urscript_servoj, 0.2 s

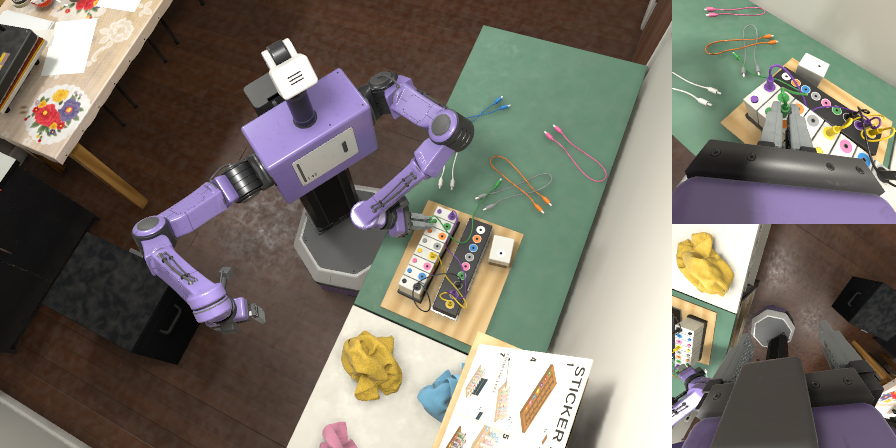R joints 154 66 52 91 -7 -147 101, 441 -420 1209, 0 0 -100, -36 -93 0, 94. L joints 116 12 58 120 31 140 109, 409 152 975, 37 74 -56, 89 -45 0, 12. Torso joints 749. Base. Camera 901 -167 2490, -39 6 -92, 51 84 -17
servoj([2.6933, 1.1577, 0.9059, 1.5840, -0.1292, -2.5617, 1.7635]) # right
rq_move(0) # right
servoj([2.0252, 0.2021, 1.0054, 2.0910, 0.5380, 2.4409, 1.9019]) # left
rq_move(224) # left
set_torso([0.749])
set_base([0.000, 0.000, 0.0000])

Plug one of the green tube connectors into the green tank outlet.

servoj([2.6932, 1.1559, 0.9061, 1.5845, -0.1288, -2.5608, 1.7643]) # right
servoj([2.0441, 0.3150, 0.9630, 2.1216, 0.5115, 2.3769, 1.8701]) # left
rq_move(255) # left
set_base([0.000, 0.000, -0.0001])
